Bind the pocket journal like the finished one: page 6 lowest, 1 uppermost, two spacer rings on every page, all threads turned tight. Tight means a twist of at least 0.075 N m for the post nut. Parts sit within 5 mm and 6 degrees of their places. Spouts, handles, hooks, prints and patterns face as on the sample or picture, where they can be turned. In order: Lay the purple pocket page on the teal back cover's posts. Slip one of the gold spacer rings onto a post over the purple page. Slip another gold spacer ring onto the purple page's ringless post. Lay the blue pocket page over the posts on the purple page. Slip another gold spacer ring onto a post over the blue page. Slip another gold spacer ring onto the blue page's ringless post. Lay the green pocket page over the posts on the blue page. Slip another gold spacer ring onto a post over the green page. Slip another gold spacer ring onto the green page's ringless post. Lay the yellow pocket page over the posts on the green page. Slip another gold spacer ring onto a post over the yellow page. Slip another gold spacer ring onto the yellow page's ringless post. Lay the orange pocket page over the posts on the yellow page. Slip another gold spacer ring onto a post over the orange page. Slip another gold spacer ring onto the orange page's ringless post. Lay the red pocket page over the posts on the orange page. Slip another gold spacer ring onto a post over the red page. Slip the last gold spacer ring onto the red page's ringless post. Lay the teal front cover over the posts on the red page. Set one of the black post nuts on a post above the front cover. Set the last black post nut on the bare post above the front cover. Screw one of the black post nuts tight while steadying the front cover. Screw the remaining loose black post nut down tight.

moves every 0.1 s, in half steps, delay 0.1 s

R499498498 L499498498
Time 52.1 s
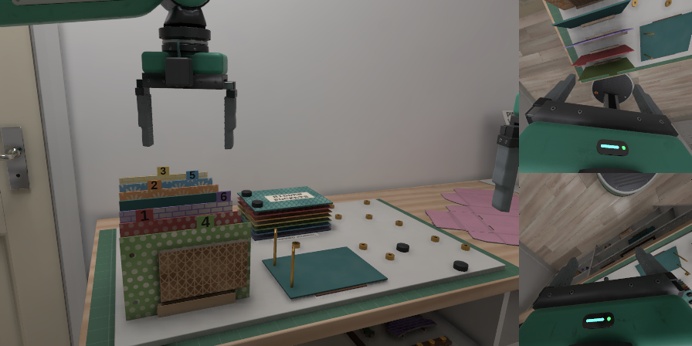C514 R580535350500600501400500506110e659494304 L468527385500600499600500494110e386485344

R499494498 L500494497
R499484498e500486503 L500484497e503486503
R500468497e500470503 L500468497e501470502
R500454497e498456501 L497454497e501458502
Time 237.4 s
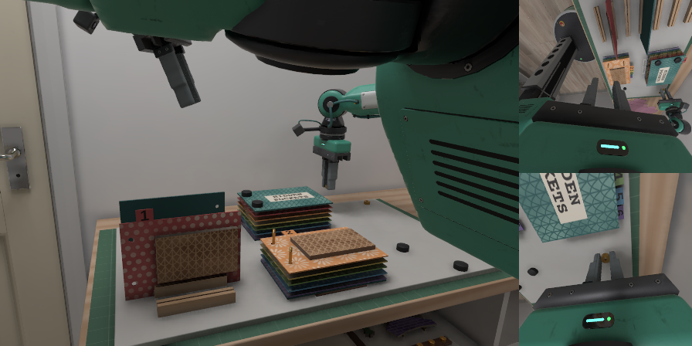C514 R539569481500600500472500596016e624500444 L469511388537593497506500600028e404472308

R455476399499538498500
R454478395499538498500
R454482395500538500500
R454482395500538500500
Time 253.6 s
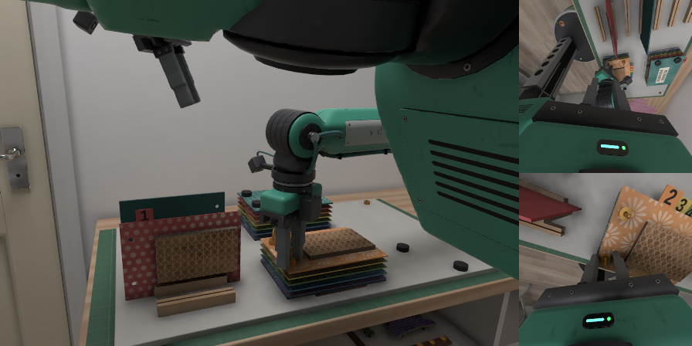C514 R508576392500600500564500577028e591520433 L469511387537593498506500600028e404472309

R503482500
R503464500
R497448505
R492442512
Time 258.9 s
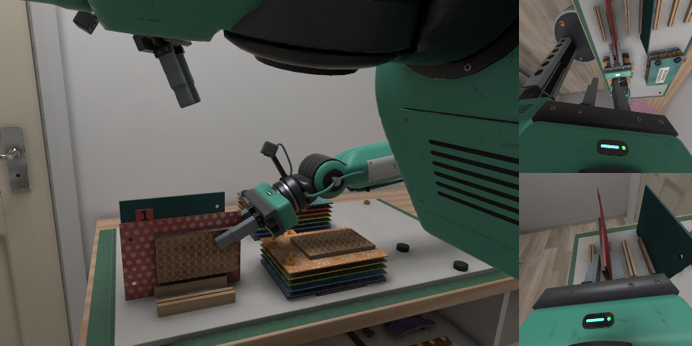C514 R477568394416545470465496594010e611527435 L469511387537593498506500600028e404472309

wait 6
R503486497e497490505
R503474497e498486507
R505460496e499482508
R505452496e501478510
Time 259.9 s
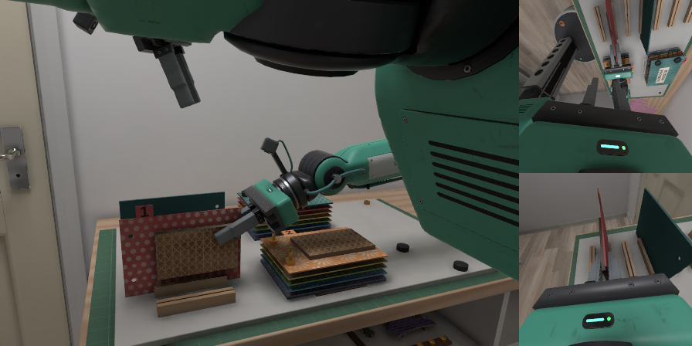C514 R477565394416545470465496594010e611526435 L469511387537593497506500600028e404472309

R510436496e505470515
R516424500e510462518
R527428503497500500500e519458518
R535440507493500498500
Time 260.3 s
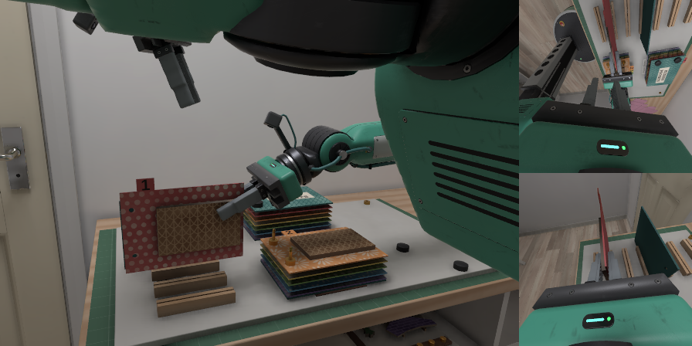C514 R478553394416545471465496594010e613521438 L469511387537593497506500600028e404472309

R543458510483500493500
R550470512474500488500
R554482514467502486500
R556488515466502485500
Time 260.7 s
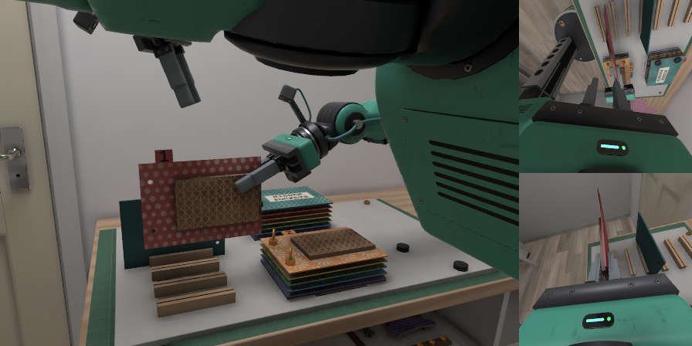C514 R488543397418546465466511593010e623511442 L469511388537593498506500600028e404472309

R557496514464502486500
R557500514464502486500e556522489
R558504516464502486500
R555506518466500485500 L504500499
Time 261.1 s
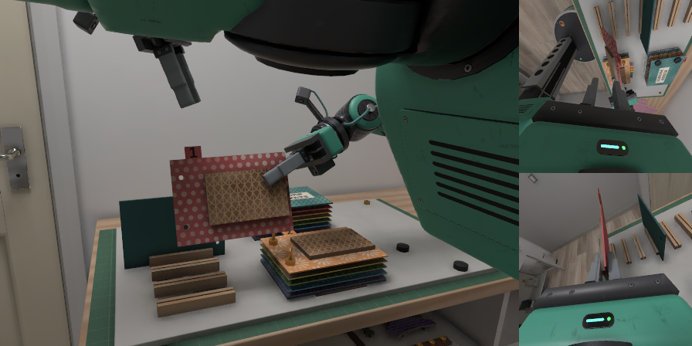C514 R498543400422544456470535589010e632513440 L469511388537593498506500600028e404472308

R554508520464500486500 L510510502500498500500
R554512520463502485500 L520522504
R554514520464502486500 L535544510500496503500e503500531
R554516520464502486500 L550562515501496504500e504504544
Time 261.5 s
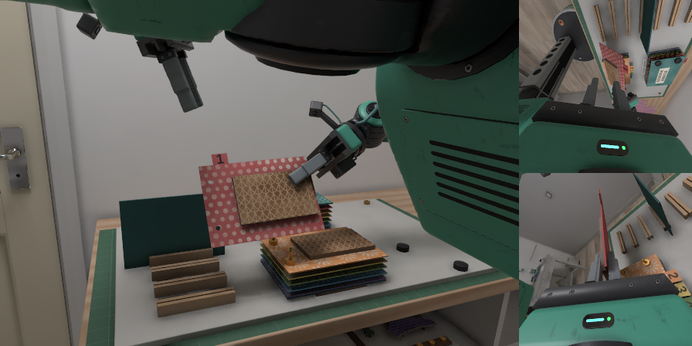C514 R510546404426539445477562575010e645520435 L472515388537593498505500600028e404473311

R551518522466502485500 L560572517501496504500e506508556
R548520522466500485500 L562576520500496503500e507514563
R548522522466500485500 L562580520500494503500e509514566
R547524520464502486500 L561580519500494503500
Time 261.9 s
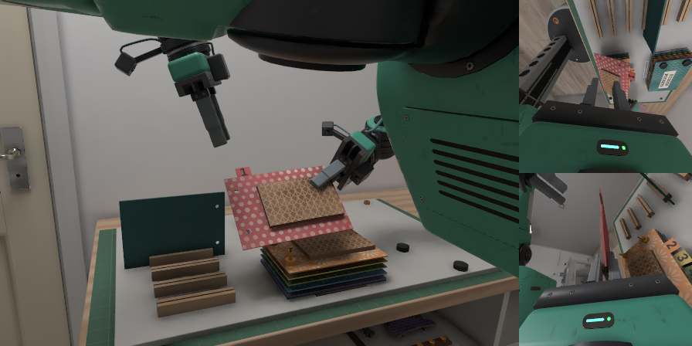C514 R519549408429532438484579559010e651523432 L482528392535594499503501600028e405474320

R545522522464502486500 L561576519501494504500
R545522522466502485500 L560574517
R545524522466502485500 L553568515503496503500
R545524522466502485500 L544556515501494502500
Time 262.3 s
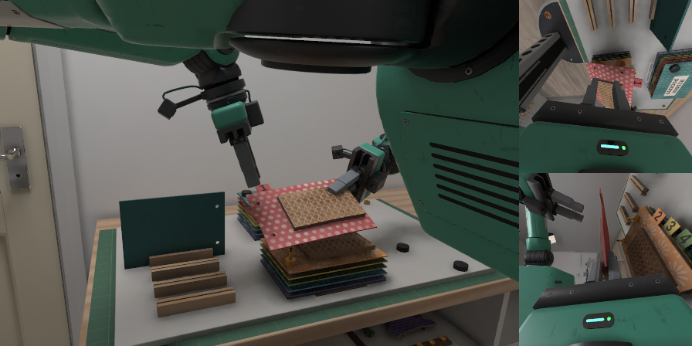C514 R530555414431521431495594534010e657528427 L496547396532595500499501600028e409480337

R545524522464500486500 L532540509501496502500
R542522522467500486500e509502492 L520524504501498502500
R534518518473502487500 L508510501501498502500
R523514512481502490500
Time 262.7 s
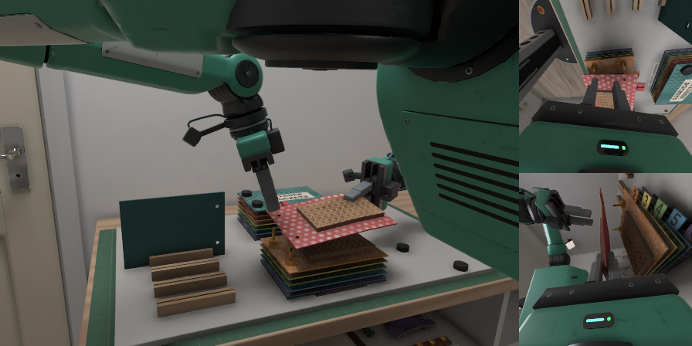C514 R538559418432511427504599512010e660529425 L501554398531595501496500600028e411483343

R513508502
R503500500497500500500
hold
hold
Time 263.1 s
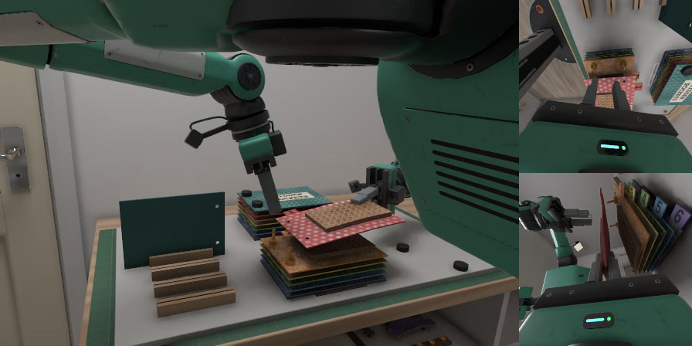C514 R541561420432508427508600503010e661529425 L502555398531595501496500600028e412483343

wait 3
R499498498
hold
R500500497
hold
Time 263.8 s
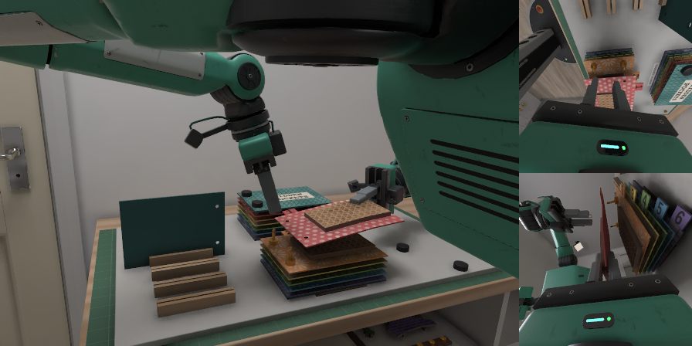C514 R541561420432508427508600503010e660529425 L502555398531595501496500600028e412483343

hold
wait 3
R492498494
R481500490
R474502485
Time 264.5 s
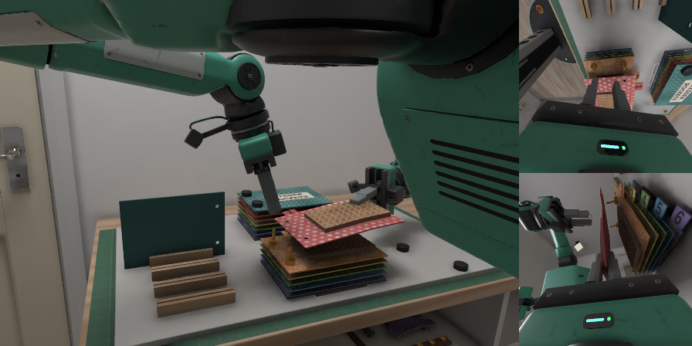C514 R540561419432508427508600503010e659530425 L502555398531595501496500600028e412483343

R471504485
R480508489
R489514494500502500500
R497518497
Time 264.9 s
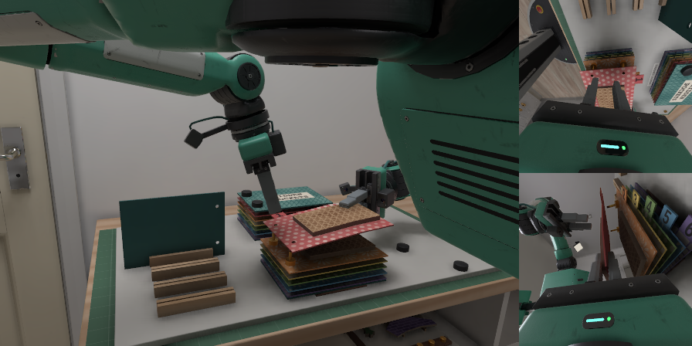C514 R535563417432508427508600503010e656532425 L502555398531595501496500600028e412483343

R500518497
R500516497
R500512497
hold
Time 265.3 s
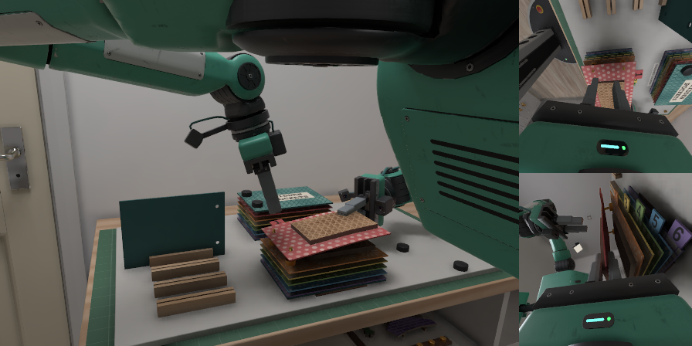C514 R535566417431508428508600503010e655533424 L502555398531595501496500600028e412483343

hold
hold
hold
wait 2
R502500499 L497484500500502503500
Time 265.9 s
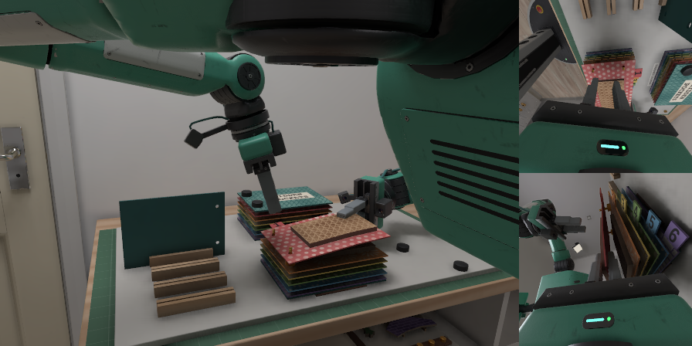C514 R534567417431508428508600503010e655534424 L502555398531595501496500600028e412483343

L493470504501506504500
L482464510501508504500
R500498497502500499500 L469468519501510507500
L452476531499512508500
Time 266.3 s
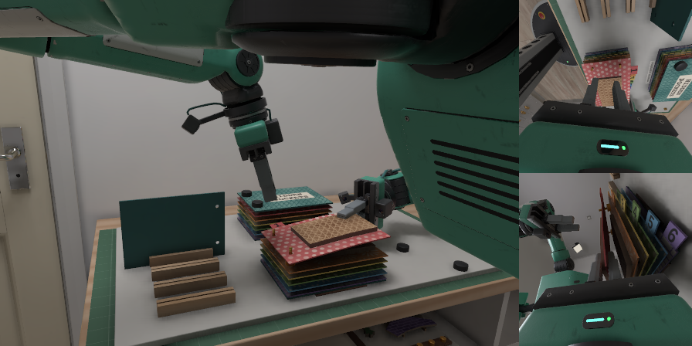C514 R535568417431508428508600503010e655534424 L498549401528596500501499600028e411480343

L440484541502512509500e502482499
R502500499500500497500e495498504 L428494549502512509500
L419502554502512509500e499496498
L413508559502512509500
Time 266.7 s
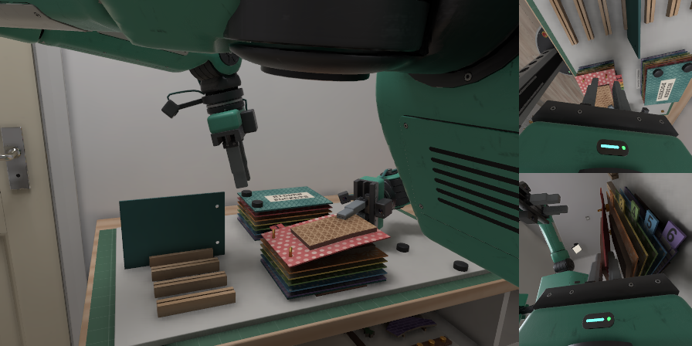C514 R534567417431509428510599504010e655534425 L486547409523597499509499600028e411477342

R500504497 L409520560502512509500
L410520564502512509500
R502498499502500499500 L412522563502510509500
L410526561502510509500
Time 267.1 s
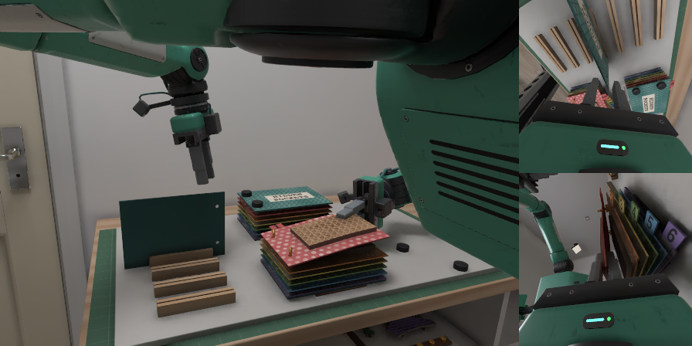C514 R534568417431510428510599504010e655533425 L465552424517599499518498598028e412479344

R500498497 L412528560502512509500e516508534
L412530560502512509500
L413532562504512510500
L415538560502512509500
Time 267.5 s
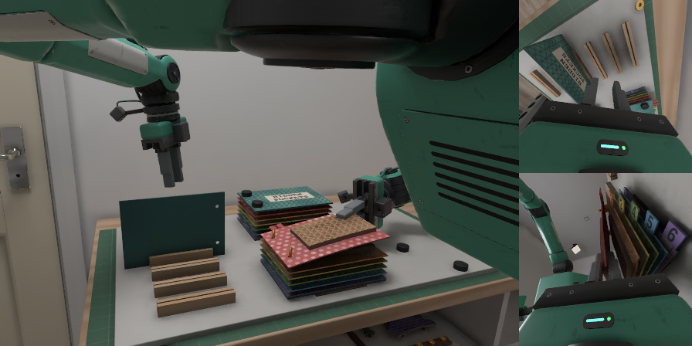C514 R534568417431510428511599504010e655533425 L446558437511599498527499596028e415482351

R502498499 L416540559502512509500
L422544554504512510500
L430546550504512510500e535526549
L443550541504510510500
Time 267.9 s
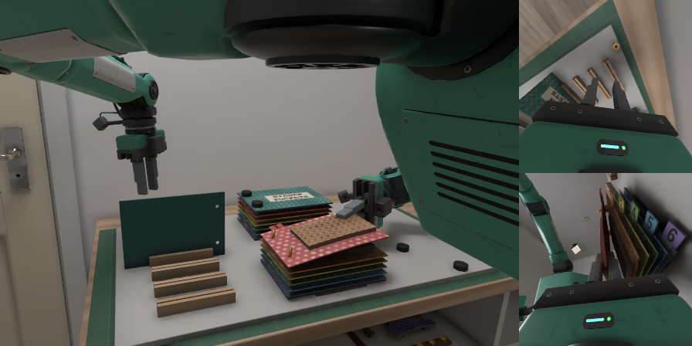C514 R534568417431510428511599504010e655533425 L431566448506600499534499594028e419486357

R502498499499500498512 L453550535502510509500
L469556522502510509500
L482552513
L493544504501504504500
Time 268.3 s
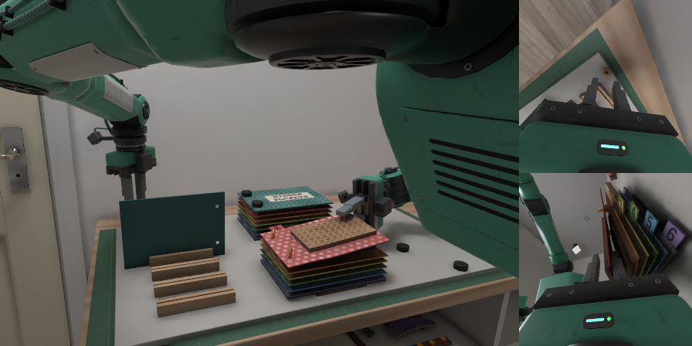C514 R534568417431510428511599504023e655532425 L423578455501600499541500591028e425492365

L499530498
L503514497
hold
hold
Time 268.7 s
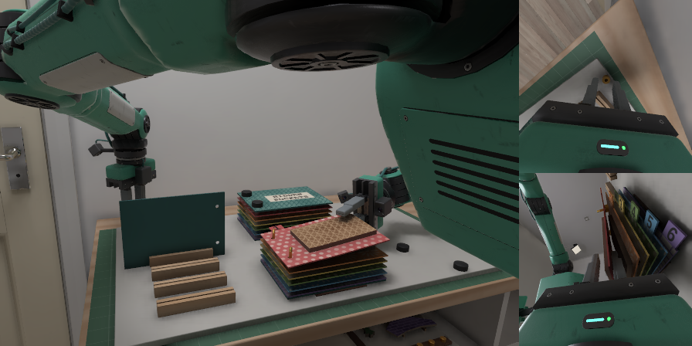C514 R534568417432510428511599504023e655532425 L422583455500600499542501591028e427497367

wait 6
R512498508 L502510499
R523498520 L503522500
R534500534 L504528499
R540500540 L504524499
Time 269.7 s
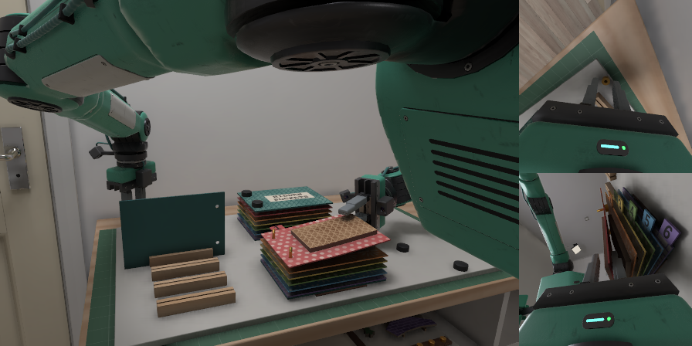C514 R537568420431510428511599504022e657531425 L422587455500600500542500591028e429499368

R542498543 L503518497
R541498541503498500500 L503506497502500499484
R538498541508494501500 Le506498510
R535500538513490500500 L500498497
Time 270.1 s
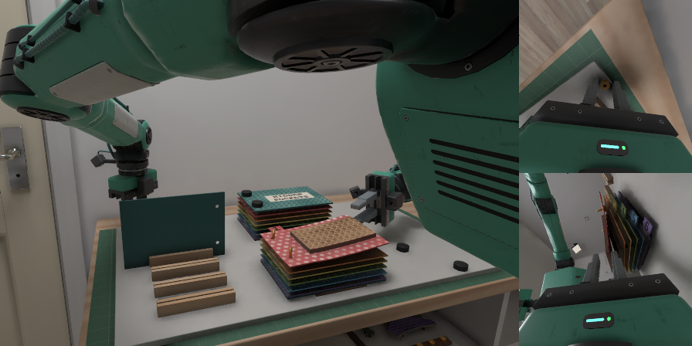C514 R545568428432511428511599504022e659530425 L423590455500600500542500591028e429501368

R533502538520486499500
R531504539528480499506
R527504540531478499500
R525506542531476499500
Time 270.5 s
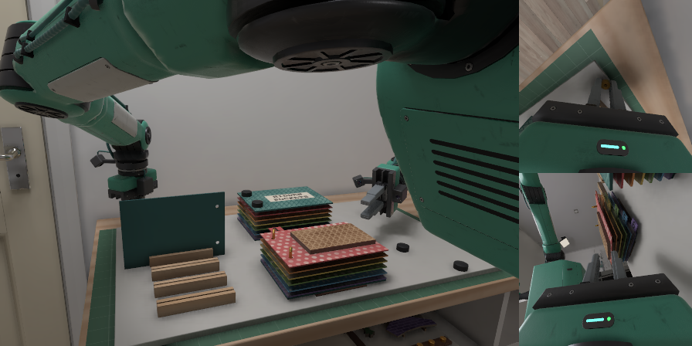C514 R553569437441524423510597522029e657524429 L422590455500600500542500591016e429500368

R525506542531476499500
R524504543533478498500 L503496497
R524504546533478498500 L502482496
R521504545531478499500e466470524 L502464496
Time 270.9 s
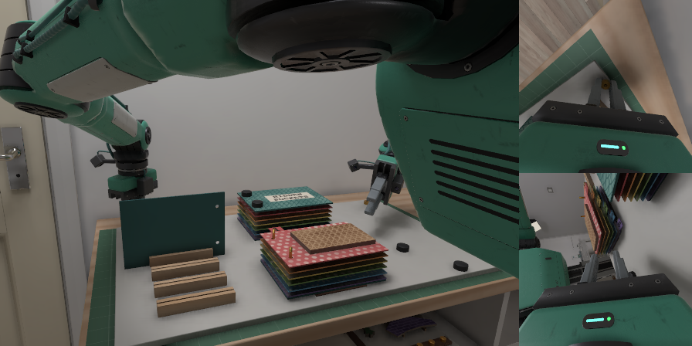C514 R558570447454542422506589544028e652519433 L423590455501600500542500591016e429499368

R519504547531476499500 L505442496500498500500
R519504550533476498500 L509430492500496500500
R516504549533478498500 L518428487500494500500
R518504548533478498500 L525434483500494500500
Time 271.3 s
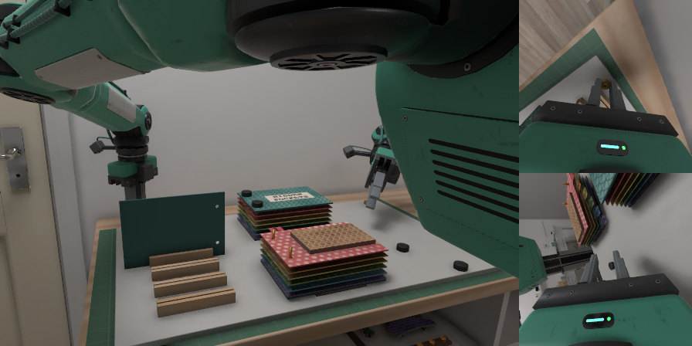C514 R562571457467559426497577563028e646513437 L424578454500600500540500592016e425492364

R518504551531478499500 L534440478500494500500
R516504552531476499500 L540444473500494500500e485466486
R513504552533476498500 L549450471500494500500e488464486
R513502552533478498500 L553454467499494498500
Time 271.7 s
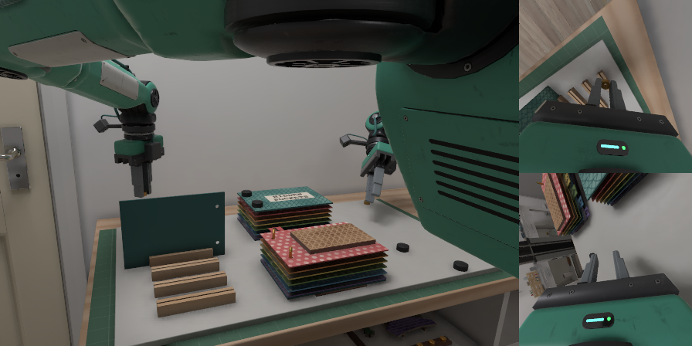C514 R565572467478573435488564576028e643509439 L430567451500600501537499593016e421487360

R513502552533478501500 L562458462499494498500
R513504552531478499500 L568464457500492500500
R515502554533478498500 L580466452500494500500
R513502555533476498500 L586470450500494500500
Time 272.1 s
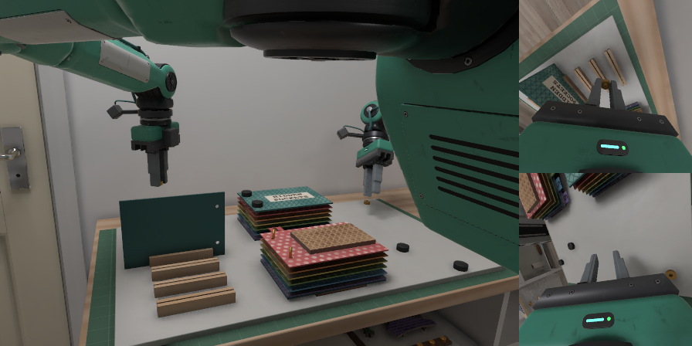C514 R568573480489587453473543586028e639503442 L444558442500600501531500595016e417480354

R513504555534476500500 L593476446499494498500e498482494
R513506555531478499500 L596480443499494498500e503484503
R513506555531478499500 L598484442499494498500e503486503
R511504556533478498500 L598488442500494500500
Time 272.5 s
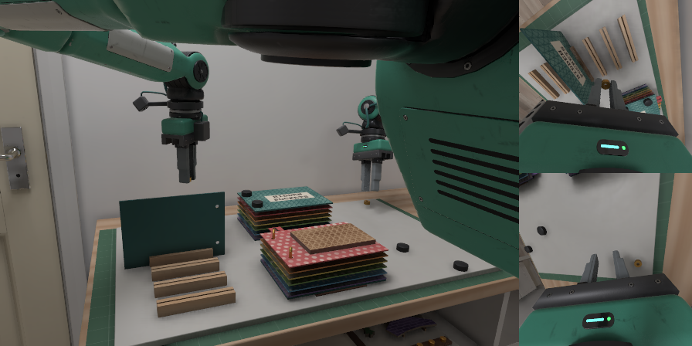C514 R571574492496596472459524588028e638500442 L463554431500600500528500596016e417476353

R512510553533478498500 L597492440500494500500
R510512552531478499500 L598492442499494498500
R509520545524482500500 L593498446499494498500
R506526534518488500500 L586508450499494498500e519502531
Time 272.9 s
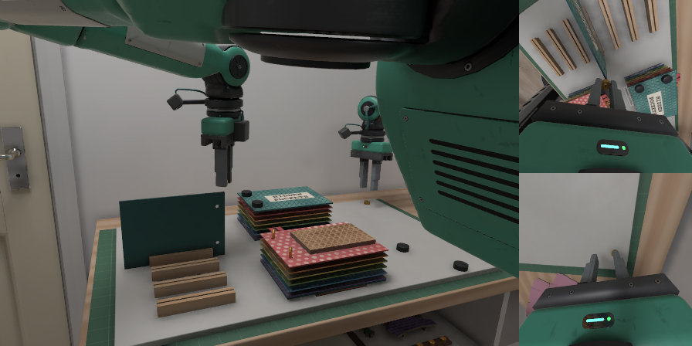C514 R573576502500600492447507584028e638500443 L480552421500600501524500597016e418475355

R503530519510494499500 L571522457500494500500e518506530
R501524504 L556532464500494500500
R500514497 L540546473500494500500
L528552484499494498500
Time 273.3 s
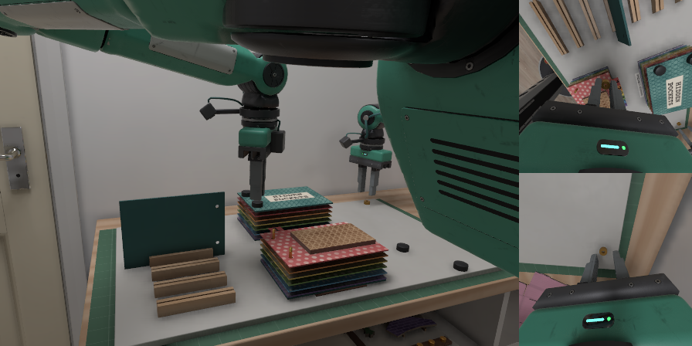C514 R573582507500600500442501581028e636502442 L496557411500600500519500598016e422478362

R500498497 L515548490
L506534495
L502518496
hold
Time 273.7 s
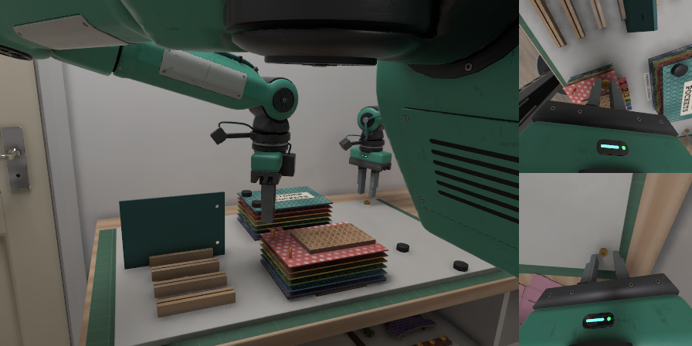C514 R573583507500600500442501581028e636502442 L499566410500600499517501599016e423482363

L499498498
hold
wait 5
L503500497
L506500498
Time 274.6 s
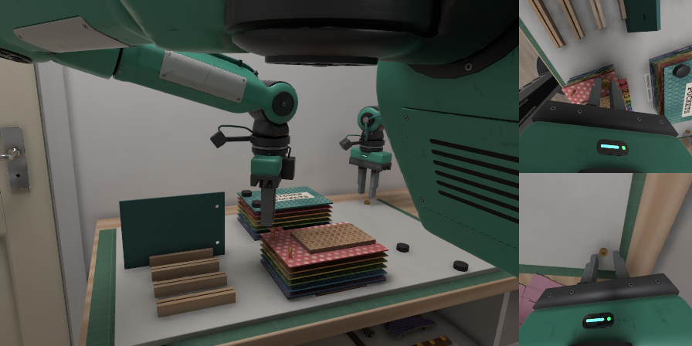C514 R573582507500600500442500581028e636502442 L499566410500600499517500599016e423483363

L507502496
L509502498
L510504496
L510504496
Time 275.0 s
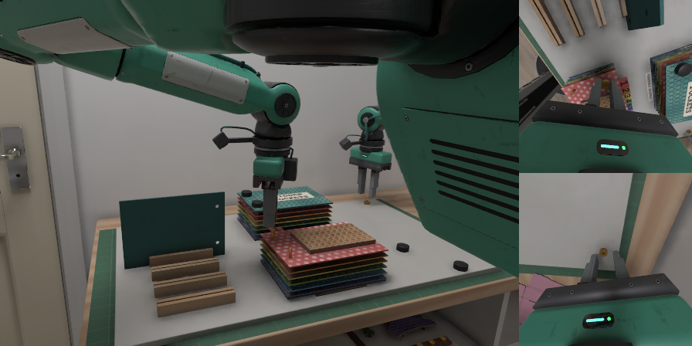C514 R573582507500600500442500581028e636502442 L501567409500600499517500599016e424484365

L509504495
L507506496
L504506499e507502508
L502508499e507498508
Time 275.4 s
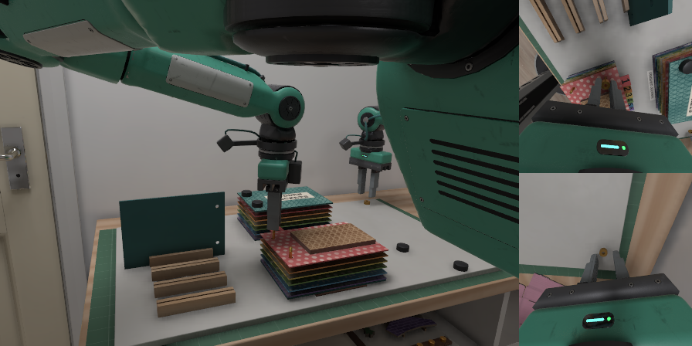C514 R573582507500600500442500581028e636502442 L502569409500600499517501599016e425485366

L500508500e504502505
L500510497
L500508497
L500510497
